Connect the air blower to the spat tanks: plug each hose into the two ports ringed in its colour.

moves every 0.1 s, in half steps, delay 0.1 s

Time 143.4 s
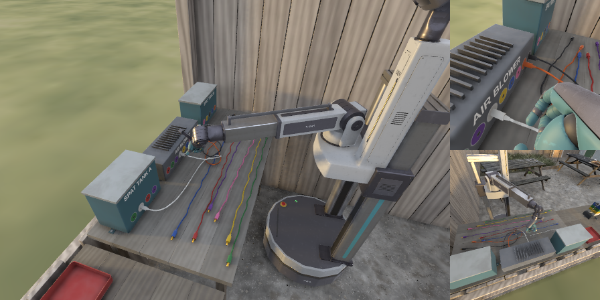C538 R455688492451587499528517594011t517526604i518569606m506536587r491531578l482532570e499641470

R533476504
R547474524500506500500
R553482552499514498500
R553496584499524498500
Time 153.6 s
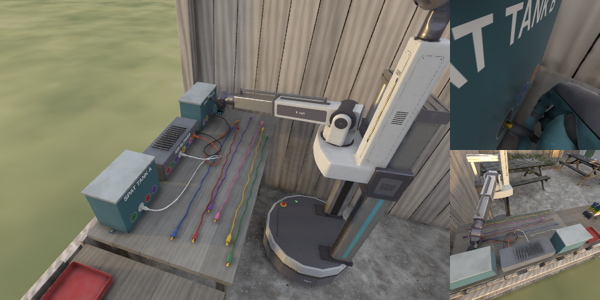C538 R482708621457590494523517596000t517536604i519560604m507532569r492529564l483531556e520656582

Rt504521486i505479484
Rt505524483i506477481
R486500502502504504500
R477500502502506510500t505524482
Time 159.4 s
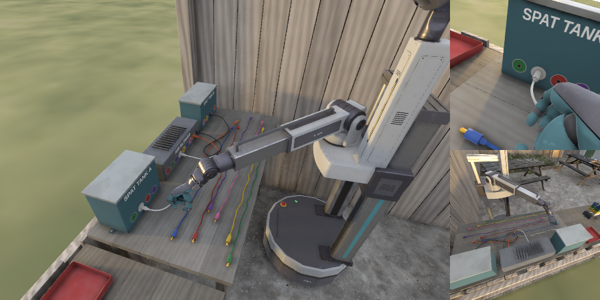C538 R455701407495591460404507526011t518527604i518569605m506536587r492531578l482532570e507651435

R494534468
R498520486
R498506496
hold
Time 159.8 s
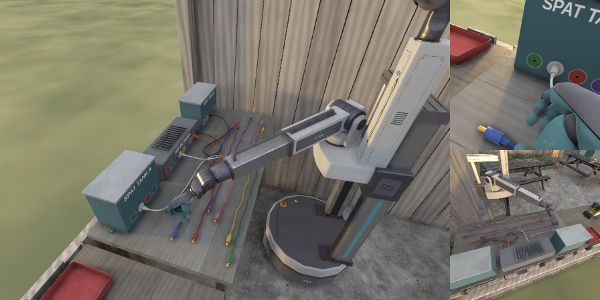C538 R453707400495591459404507526011t518527604i518569605m506536587r492531578l482532570e506657428

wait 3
R500500504
hold
R500498504
hold
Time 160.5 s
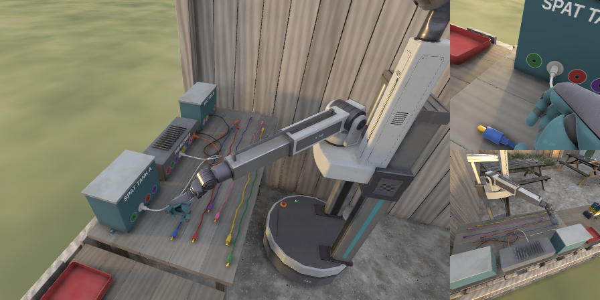C538 R453707401495591459404507526011t518527604i518569605m506536587r492531578l482532570e506658428

hold
hold
R495506489
R490516474500498500500
R487528464
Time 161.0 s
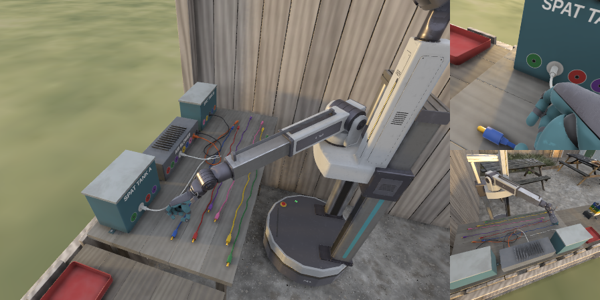C538 R453707400495591459404507526011t518527604i518569605m506536587r492531578l482532570e505658427

R488536461500498500500
R492538473
R495536485
R497528495
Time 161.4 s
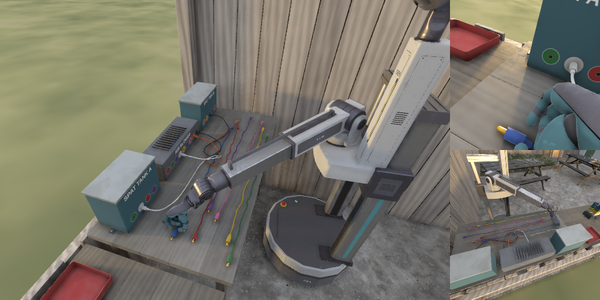C538 R451714393496591459403507525011t518527604i518569605m506536587r492531578l482532570e502664421

R499520498
hold
R501504502
hold
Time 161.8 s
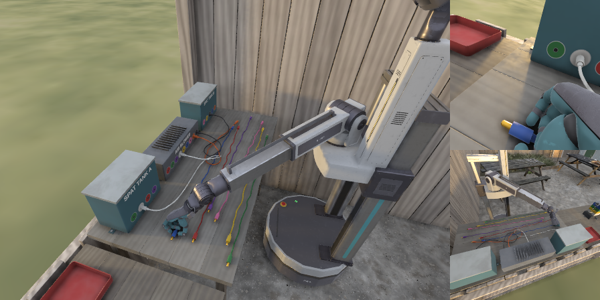C538 R451718392495591459403506525010t518527604i518568604m506536587r492531578l482532570e502668420

hold
Rt500504500i500498501
Rt500505500i500496500
R501504502
Ri500496500
Rt500502500i500496500
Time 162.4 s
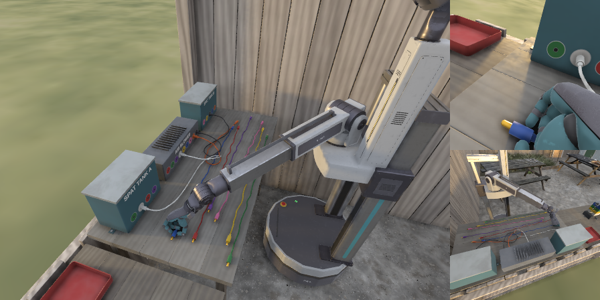C538 R451718392495591459403506525005t518531604i518565604m506536587r492531578l482532570e502668420

Ri500496500
Rt500502500i500496500
Rt500503498i500497499m500500499l501500500
Rt502514492i503488493m500499496r500499496l501500497
